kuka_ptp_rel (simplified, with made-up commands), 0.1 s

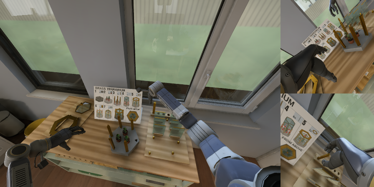R joints 15 57 -52 59 21 -69 37, 682 -137 234, 0 0 -100, 99 -12 0, 34, tips 14 22 125, 24 72 126, 6 72 126, -10 40 66, -22 39 60. L joints 86 23 -51 84 72 -82 -75, 446 354 174, 26 -22 -94, -72 60 -34, 96, tips 15 12 123, 21 -106 124, 4 -106 125, -13 -107 122, -28 -104 102. Torso joints 732. Base. Camera 118 -7 802, 75 -7 -66, -9 -100 0

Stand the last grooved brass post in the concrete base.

R: PTP_REL {A1 -0.72, A2 1.06, A3 0.81, A4 -4.10, A5 0.13, A6 1.58, A7 0.05}
R: GRIP(34.5)
